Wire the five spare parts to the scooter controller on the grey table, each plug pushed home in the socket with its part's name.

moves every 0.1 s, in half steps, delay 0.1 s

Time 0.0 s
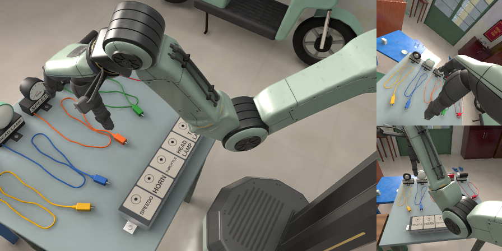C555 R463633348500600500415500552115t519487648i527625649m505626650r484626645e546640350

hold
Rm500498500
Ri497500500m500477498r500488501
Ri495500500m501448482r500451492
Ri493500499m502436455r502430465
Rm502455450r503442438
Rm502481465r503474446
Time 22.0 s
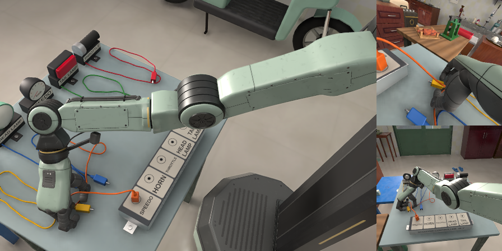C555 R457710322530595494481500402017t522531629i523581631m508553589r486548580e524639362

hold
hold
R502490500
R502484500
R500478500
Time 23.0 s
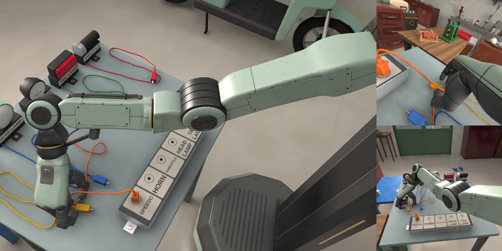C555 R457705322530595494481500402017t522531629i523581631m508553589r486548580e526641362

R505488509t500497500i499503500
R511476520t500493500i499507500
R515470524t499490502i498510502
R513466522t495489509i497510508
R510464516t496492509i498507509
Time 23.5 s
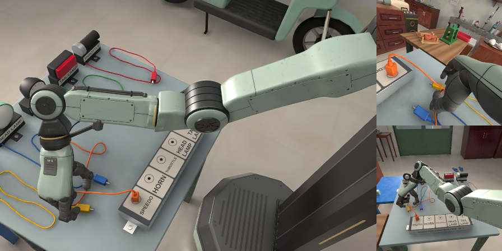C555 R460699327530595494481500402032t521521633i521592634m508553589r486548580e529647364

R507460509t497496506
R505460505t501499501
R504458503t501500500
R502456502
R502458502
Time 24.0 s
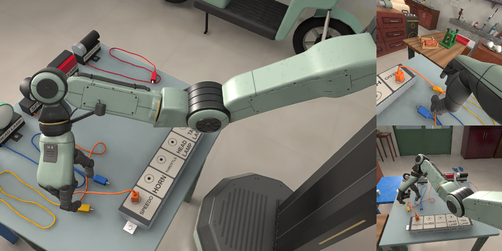C555 R461688328530595494481500402037t519517638i520595640m508553589r486548580e530647365

R502464502
R502472500
R502484500
hold
hold
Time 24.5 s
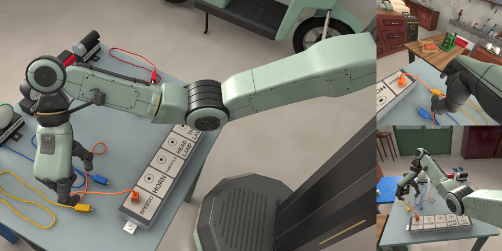C555 R461681328530595494481500402038t519517638i520595640m508553589r486548580e529646365

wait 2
R499502482500502500500t502503494i501497494
R498504459498504498500t503507490i502494490
R496506443499506496500t502509492i502492492
R495508435499508496500t501510496i502491496
R495512433499510496500t500500502i500499500
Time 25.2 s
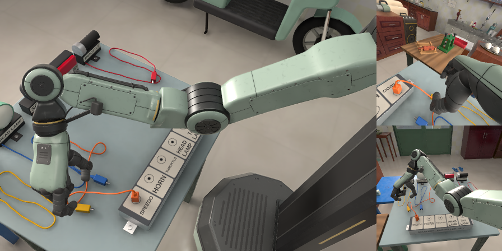C555 R461682319532594492478500403026t522525629i522587631m508553589r486548580e528645360

R497518437499508496500t501505498i501494497m500500498r500500497
R496536455500506498500t500496499i500497500m500500501r500501500
R497556475500504500500t500500499m500500501r500500501
R499566490t500502500
R500568498t501505499i501495498m500500499r500500499
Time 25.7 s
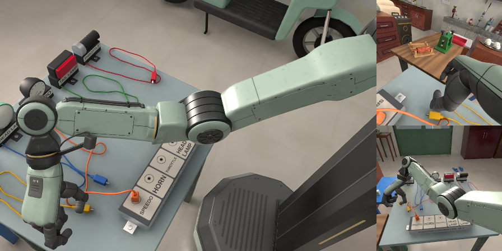C555 R460690307535593491473501404021t522526629i523582630m508553589r486549579e528644355

R501568508t501511497i502489496m500499496r500500496
R500560518t500501500i500501500m500500501r500500501
R499536538m500500502r500500502
R498512558
R489504563
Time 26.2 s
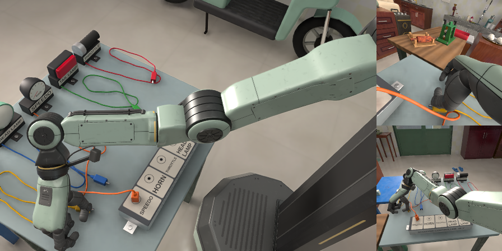C555 R460706310535593490472500404014t523533628i523579630m508552589r487548579e528645357

R480506554
R483516532t499499501
R492524511
R499522504
Rt494496503
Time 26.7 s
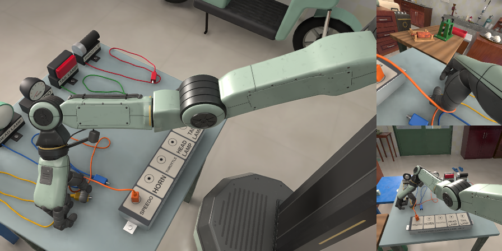C555 R457707321534593490472500404014t526534626i523581630m508552590r486549580e525639362

R500520500t493495504
Rt492494504
R502520500t491493505
Rt490493505
Rt490493504
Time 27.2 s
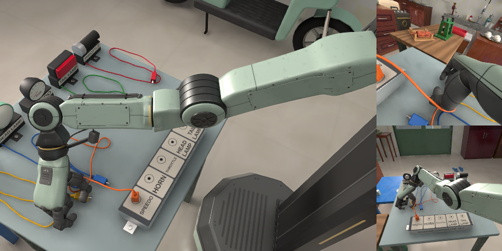C555 R457707321534594491472501404014t526533627i523581630m508552590r486549580e525639362

Rt489493504
R502522502t488493504
R501512504t488492504
R501500504t488492504
R501492504t491492503
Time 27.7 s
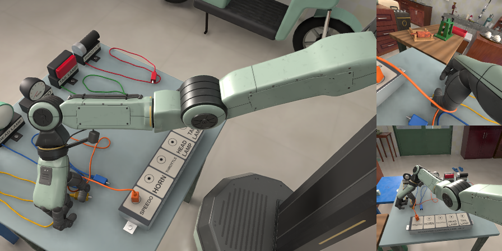C555 R456706321534594491472501404016t520531628i523581630m508552590r486549580e525640362

R502486502t494494503
R501488506t497497501
R499494510t506503499
R493498519t508505497
R489500525t508505498
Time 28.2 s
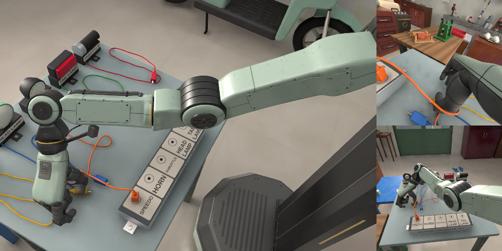C555 R456704324534593490472500404020t518528630i523581630m508552590r486549580e525641364

R488498527
R493498523
R496500514
hold
hold
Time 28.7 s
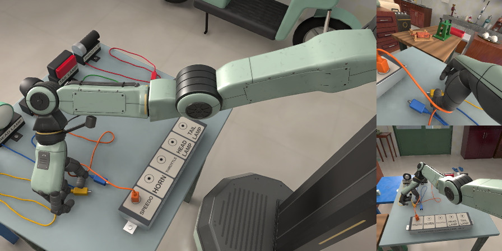C555 R454704329534593490472500404017t522531629i523581630m508552590r486549580e523636366

hold
hold
R499500510501500504500
R495500520501498508500
R496510518501498506500
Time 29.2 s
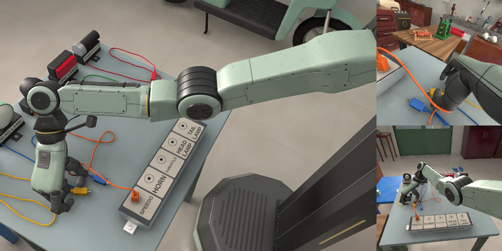C555 R454704330532594491472500404017t522531629i523581630m508552590r486549580e523638366

R497518510501500504500
R499522504
R500520502
hold
hold
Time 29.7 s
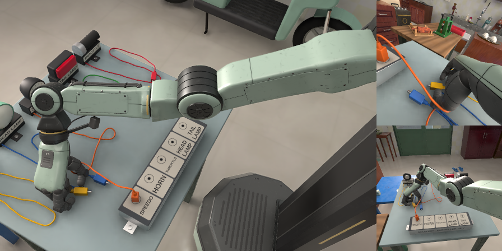C555 R453709332530595491473500404017t522531629i523581630m508552590r486549580e524638367

R500500500t500501499
hold
hold
hold
Rt499500500
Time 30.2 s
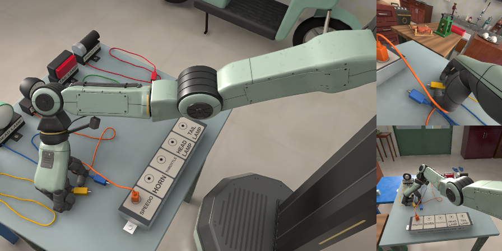C555 R453709332530595492473500404016t523532628i523581630m508552590r486549580e524638367

Rt499501500i500499500
R500502500t500504500i501496500
R500504500
Rt500504500i500495500
Ri500496500
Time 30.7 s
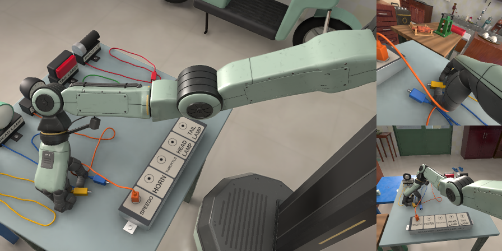C555 R453709332530595492473500404010t522535628i524577630m508552590r486549580e524638367

Ri500496500
Rt500502500i501495500
Rt500502500
Rt500498500i500498500
Rt500501499i500498499m500500499r500500499
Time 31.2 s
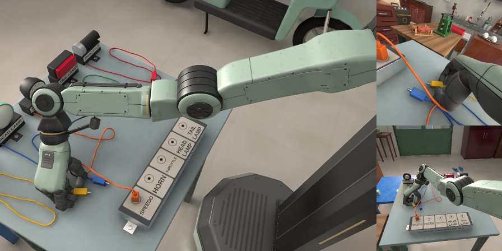C555 R453709332530595492473500404006t522537628i524572631m508552590r486549580e524638367

Rt500503499i500497499m500499496r500500496
hold
Rt500504499i500497499m500500496r500500496
Ri501496499m500500496r500500497
Rm500500496r500500497
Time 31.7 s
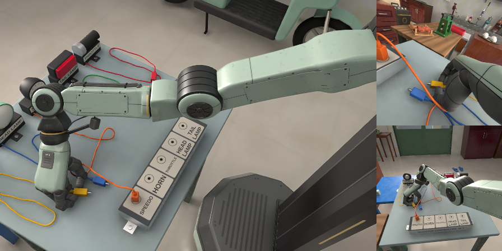C555 R453709332530595492473500404005t523538628i524572631m508552584r486549575e524638367

Rm500500496r500501497
R500500500t500504499m500500496r500501497
R503494496498502498500
R507488491499506494500m500501498r500501498
R514490488497508492500
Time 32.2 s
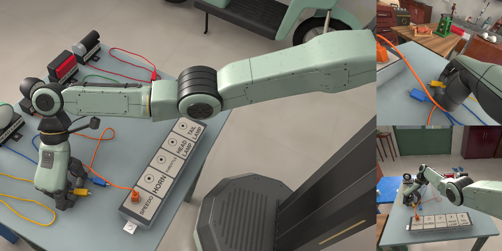C555 R453708332531595491472500404004t523538629i524571631m508552579r486550571e524638367

R518496484497508492500
R519500482497508492500
R519502482495508489500
R516504484495508491500
R516508486497506492500
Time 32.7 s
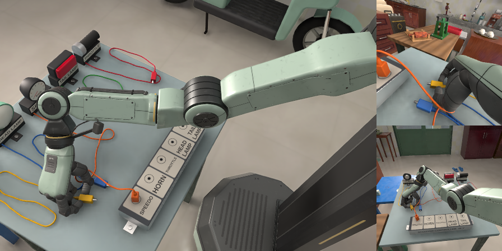C555 R459707327538591485463500407005t523538629i524571631m508553578r486551570e529646366

R512512488499504494500
R507514491498504498500
hold
hold
hold
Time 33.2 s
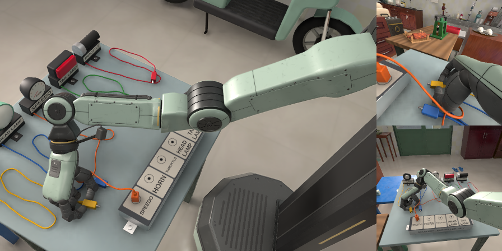C555 R461709325540590482461499408005t523538629i525571630m508553578r486551570e530648366

hold
hold
R500500500
hold
hold
hold
R500500500
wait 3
R500504498502486502500i500496498
R502506498502476502500t500503499i500499499m500500502r500499502
R502506498502482502500t499500500i499503500m500500507r500499506
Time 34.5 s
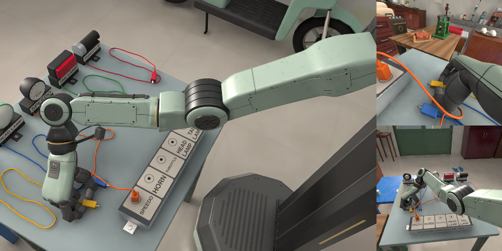C555 R461709325540591486467500406004t523538629i524571630m508553578r486550570e529646365

Rt499498500i499506500m500500507r500499507
Rt499497500i499506500m500500508r500499507
Rm500499504
Rt500502500i500498500m500500503
Rt500504500i500496500r500500501
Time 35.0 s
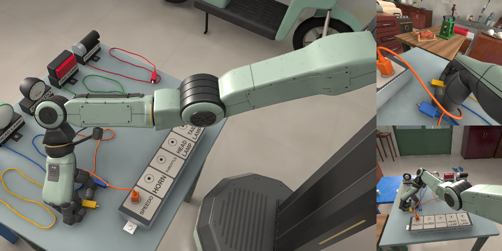C555 R461710325540591488472500404009t522536628i523577630m508552588r487549579e526641364

Rt500504500i500496500
Rt500503500i501496500
Rt500497500i500498500
Rt501504497i501494497m500500499r500500499
Rt501512494i502488494m500500496r500500496
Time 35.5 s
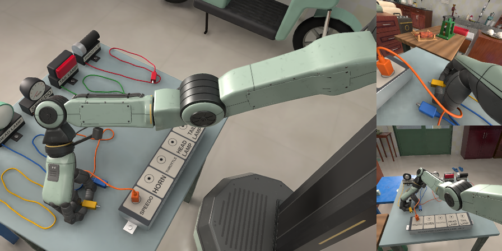C555 R461710325540591488472500404005t522538628i524572630m508552589r487549579e526641364

Rt502518491i503484491
Rt502517492i503484491m500500496r500500496
Rt502518492i504483491m500500496r500500497
Rm500500496r500500497
Rm500500496r500501497
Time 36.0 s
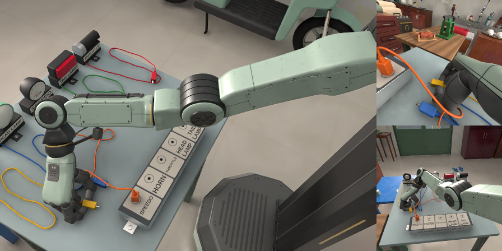C555 R461710325540591488472500404003t523540628i524571630m508553583r487549574e526641364

Rt502519491i504482490m500500496r500501497
R500496500
R500482500499498504500m500501497r500501497
R500466500499498508500
R502452500500498512500
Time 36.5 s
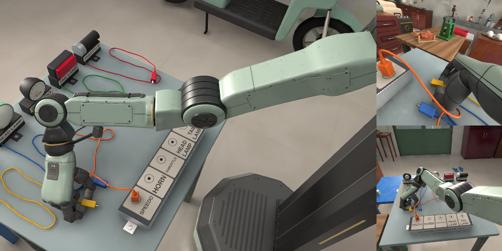C555 R461707325538592489473499404003t523540628i524572631m508553577r486550569e526643365

R502440500500498516500t502519490i504481489m500501499r500501498
R502434498500498516500
R504434501500498518500
R510436503499496522500
R515440506499496524500
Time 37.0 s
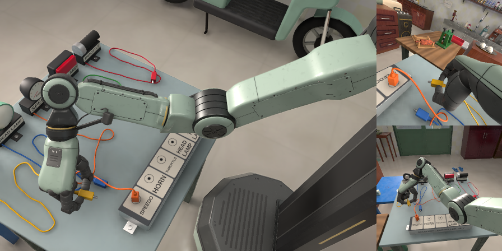C555 R461691325522597489475495403003t523540628i524572631m508554576r486551567e534653365

R523450507500496528500
R531464510500496530500
R535474513500494532500
R536478515499494534500
R538478515499494534500
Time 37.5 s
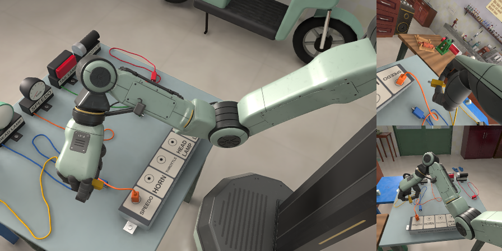C555 R468679328490599489482488402003t523540628i524572631m508554576r486551567e549667366

R538478515502494533500
R536480515502494533500
R536482515499496534500
R538488515499496534500
R542492516499494534500
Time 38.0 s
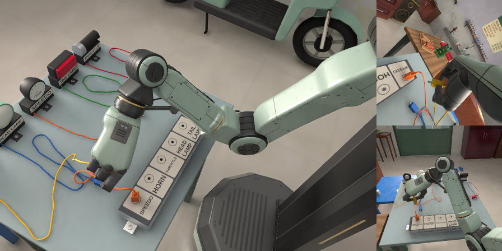C555 R477673332458590489492484402003t523540628i524572631m508554576r486551567e566678368

R542500516499494534500
R542506516499494534500
R544514518501494535500
R546520518501496535500
R546522518499496534500
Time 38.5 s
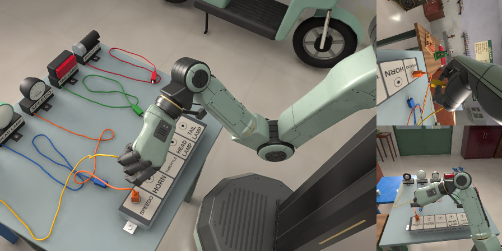C555 R487674337434574486502483402003t523540628i524571631m508554576r486551567e585686369

R544524518499496534500
R536536515499496534500
R527552510502496533500
R515554506501496524500
R506546503500498516500
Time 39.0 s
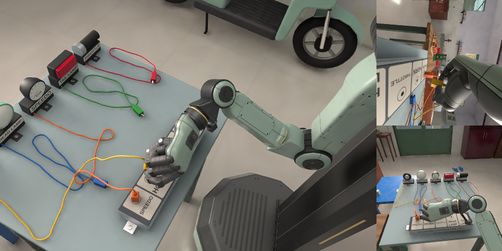C555 R496683340415550483511485402003t523540628i524571631m508554576r486551567e614689367

R500530500501500508500
hold
hold
hold
hold
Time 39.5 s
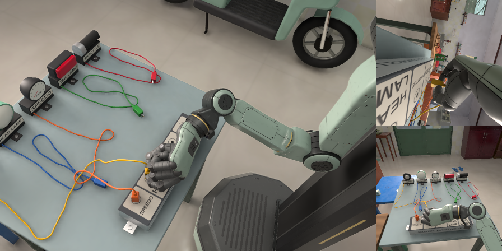C555 R496688340413545483512485402003t523540628i524571631m508554576r486551567e620689366

R500502498
R500504498
R500506498
R500508500
R500508500
R502508502
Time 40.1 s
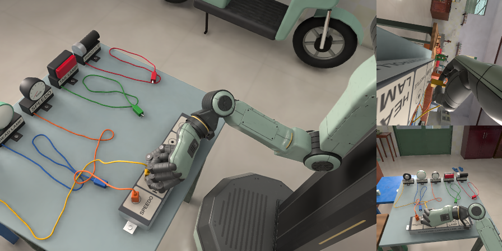C555 R496689340413545483512485402003t523540628i524571631m508554576r486551567e620689366

R502510502500498500500
R502512502
R500514502500500500500
R498518502
R498518500
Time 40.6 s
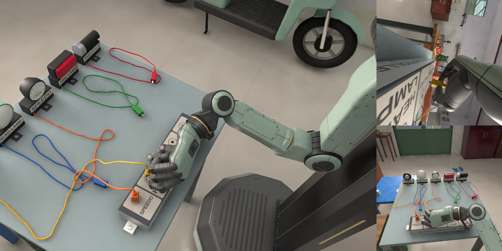C555 R496691341412545482513485402003t521541628i524572631m508554576r486551567e621689365

R498520500
R498522502
R498526502
R498526500
R498528500
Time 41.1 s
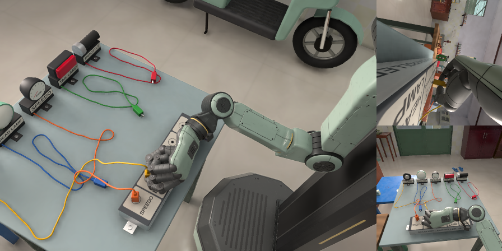C555 R496692341412544482513485402003t519541627i524572631m508554576r486551567e621689365

R498526502
R498528502
hold
hold
hold
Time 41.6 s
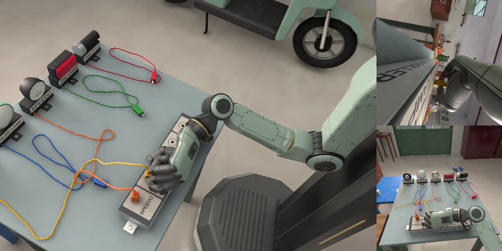C555 R496693341412544482513485402002t517542627i524573631m508554576r486551567e622689365

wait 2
R496518499t504509497i502489495
R496512499t501500500i500499500
R496506499t500499500i500501500
R496502499
R498500500t500499500i500501500
R498500500t500498500i500501500
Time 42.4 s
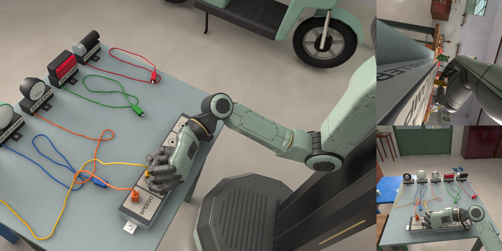C555 R496693341413545482513485402004t517541627i524574631m508554576r486551567e621689365

Rt500494502i499505500m500500501r500500501
Rt503490503i499510499m500499506r500498506
Rt504492502i499507499m500500507r500497508
R504498501t504496500i500503499m500500507r500497508
R520488505m500499506r500499506
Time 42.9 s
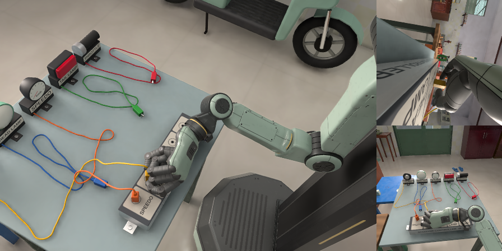C555 R496693341412545482513485402018t520531629i523583630m508554582r487549574e621689365

R533474509498504498500i500499500m500499505r500500504
R525456506491510489500m500499504
R512442502485516480500r500500502
R502438502481518477500
R497442508481520477500
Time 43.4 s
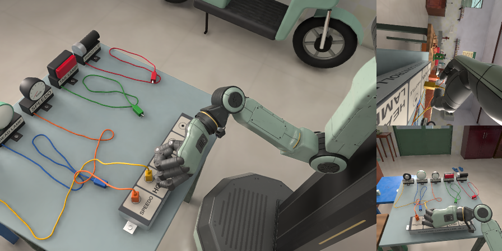C555 R502683342416553486502477403017t522531629i523582630m508553589r487548579e623689365

R496454526483520477500m500500501
R498468546481520477500
R495480564481520477500
R496490576481520477500
R495494582481520477500
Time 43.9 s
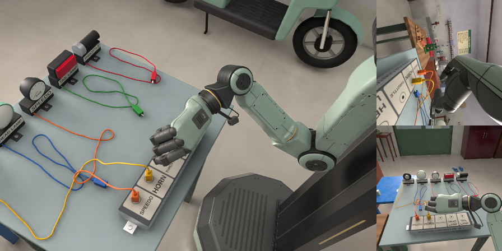C555 R501674354427568490477462410017t522531629i523582630m508552590r487548580e614689366

R495496582483520475500
R495496580483520475500
R495496580483522475500
R495496582483522475500
R495496582483520475500
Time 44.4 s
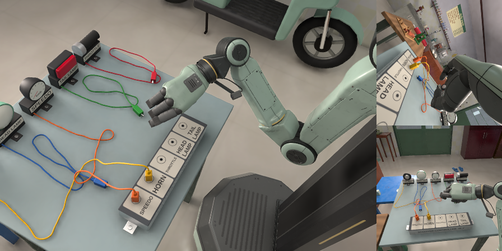C555 R501673376442581489452455425017t522531629i523582630m508552590r487548580e603689373

R495500580483520477500
R495504580483522477500
R495510578483522475500
R497514578483520475500
R498518576483520477500
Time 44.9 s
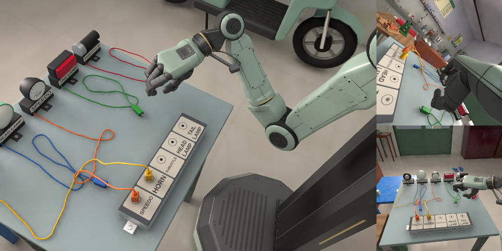C555 R500674398459590484429457444017t522531629i523582630m508552590r487548580e593686384

R496520576483520477500
R495522578483520475500
R497522578483522475500
R497520576483522475500
R497520576483520477500
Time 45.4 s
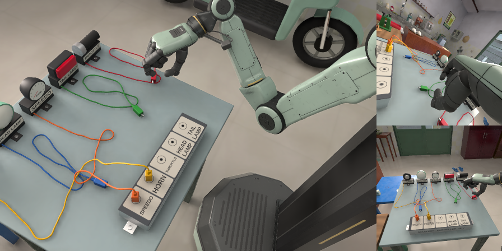C555 R500680417474593474413466464017t522531629i523582630m508552590r487548580e588683393

R497522578483520477500
R495522578483520475500
R496524574483520475500
R497528566483520477500
R499532552485520478500
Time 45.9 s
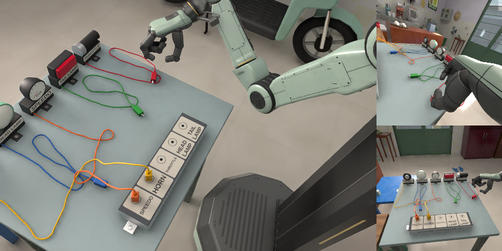C555 R500687439491591459402485489017t522531629i523582630m508552590r487548580e581675409

R499534538487520480500
R500530526490516484500
R502524516493510489500
R501512508497506494500
hold
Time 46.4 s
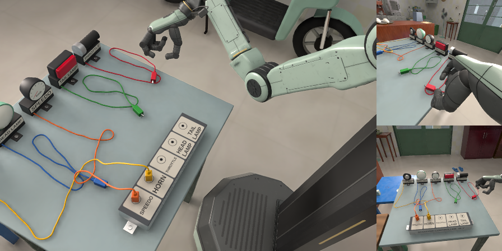C555 R500694447498587450400499503017t522531629i523582630m508552590r487548580e580673413

hold
hold
hold
R493512491500504500500
R486526482500508500500
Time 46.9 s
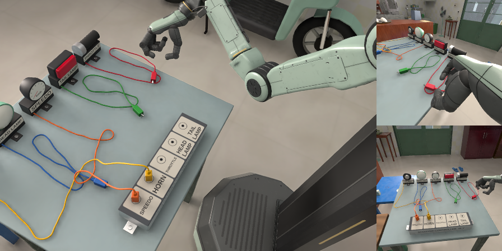C555 R500695447498587450400500505017t522531629i523582630m508552590r487548580e580673412

R485536476500510500500
R484540472500510500500
R485542476500510500500
R488542482502510500500
R493534489
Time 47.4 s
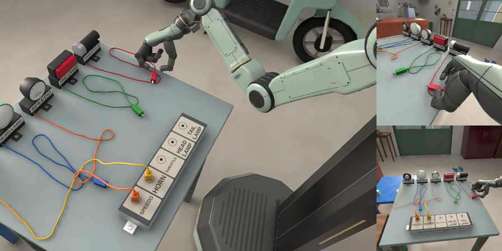C555 R496705441494586450401501514017t522531629i523582630m508552590r487548580e583678404

R499524496
R500514498
R500506500
R500502500
Rt500500501
